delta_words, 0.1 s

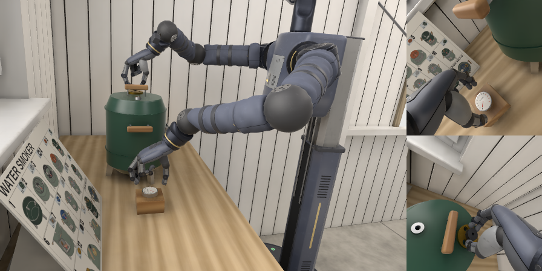R -233 171 1096, 0 100 0, -100 0 6, 25, tips 15 27 124, 24 67 125, 6 67 125, -10 43 56, -22 42 51. L -124 408 818, 0 100 1, 100 0 1, 66, tips 15 -6 125, 23 -87 125, 6 -87 125, -10 -40 66, -22 -40 59. Base. Camera 1251, 3 30 95, 100 -8 0

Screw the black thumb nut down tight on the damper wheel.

R right 1 down 1 away 1 ccw 27 open 3t500498500i500502500m500501500r500499501l500499501 L right 0 close 1t500500500i500500500m499500500r500500500l500500499 B500500500
